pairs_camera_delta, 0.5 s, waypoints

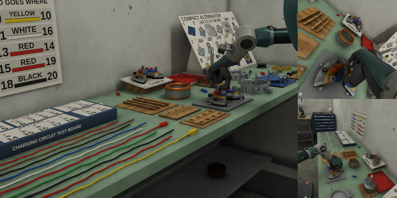R 261 -35 1333, 4 96 27, -63 -18 75, 6, tips 18 30 107, 19 57 109, 6 44 74, -10 41 66, -21 39 59. Base. Camera 368, -4 -96 -27

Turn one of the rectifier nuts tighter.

position x=-1 y=+2 z=-2 rotation rx=+0.0 ry=+5.8 rz=+1.6 grip=-6 thumb thumb_x=+2 thumb_y=+22 thumb_z=-11 index index_x=+3 index_y=-18 index_z=-13 middle middle_x=+0 middle_y=+0 middle_z=-5 ring ring_x=+0 ring_y=+0 ring_z=-5 little little_x=+1 little_y=+0 little_z=-3 | base forward=+0 left=+0 turn_left=+0.0
